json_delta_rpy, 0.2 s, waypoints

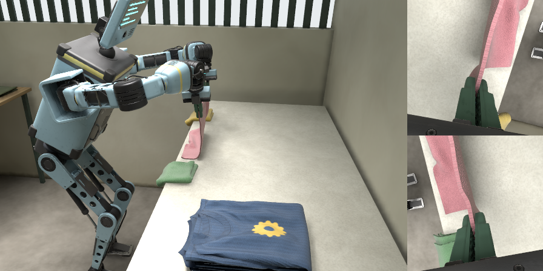R 545 -108 1011, 10 21 -97, 100 1 10, 3. L 544 163 1012, 10 -12 -99, -99 1 -10, 3. Base. Camera 729 -1481 1540, -11 90 -41, 99 12 0

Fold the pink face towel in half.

{"right": {"position": {"x": -9.6, "y": -0.5, "z": 15.6}, "rotation": {"roll": -0.1, "pitch": -0.7, "yaw": 0.0}, "grip": 0.00}, "left": {"position": {"x": -9.2, "y": 0.6, "z": 14.5}, "rotation": {"roll": 0.2, "pitch": 0.1, "yaw": 0.0}, "grip": 0.00}, "base": {"forward": 0.6, "left": 0.4, "turn_left": 0.0}}
